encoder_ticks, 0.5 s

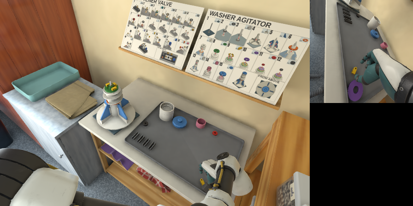R joints -12 64 61 111 -48 -72, 295 -621 51, 0 0 -100, 92 38 0, 27, tips 15 18 124, 15 76 125, 7 43 74, -10 40 66, -21 39 59. Torso joints 426. Base. Camera -60 -397 820, 73 3 -68, 8 -100 3
1915,2776,2742,3313,1498,1226,27,15,18,124,15,76,125,7,43,74,-10,40,66,-21,39,59,426,0,0,2048

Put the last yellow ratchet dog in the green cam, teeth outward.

1983,2718,2664,3264,1461,1174,27,15,17,124,15,76,125,7,43,74,-10,40,66,-21,40,59,426,0,0,2048
